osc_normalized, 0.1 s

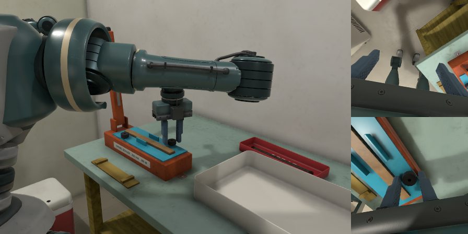R 318 -350 81, -1 1 -100, 49 -87 -1, 33. L 473 87 192, 0 0 -100, 0 -100 0, 110. Base. Camera -517 -463 462, 93 11 -34, 12 -99 0

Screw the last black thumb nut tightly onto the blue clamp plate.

[0.000, 0.001, 0.000, -0.013, 0.001, -0.006, 0.80, 0.000, 0.000, 0.000, 0.000, 0.000, 0.000, -1.00, 0.000, 0.000, 0.000]
